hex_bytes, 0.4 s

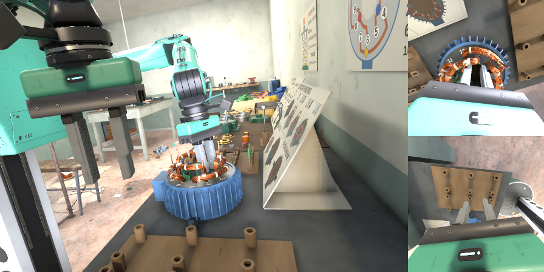R -126 89 263, 1 100 0, -100 1 -4, 32. L -16 214 563, 10 99 -11, -69 -1 -73, 21. Base. Camera 1122, -3 23 97, 99 13 0

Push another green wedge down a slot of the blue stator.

800800800800800800B47810805692800800800CF8800800800
